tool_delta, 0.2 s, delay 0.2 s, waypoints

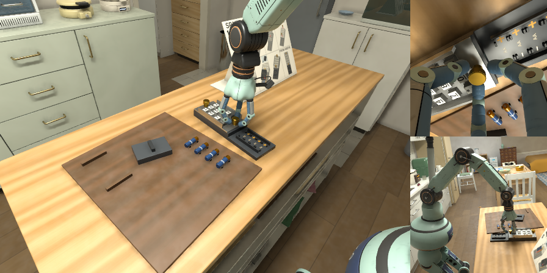R 114 415 600, 0 100 0, -29 0 -96, 27, tips 0 -22 146, 18 10 147, -19 10 147. Base. Camera 467, 3 63 78, 100 -4 0

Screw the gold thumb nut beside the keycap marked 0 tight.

R500500497500500451501t500500500i500500500m500500500 B500500500
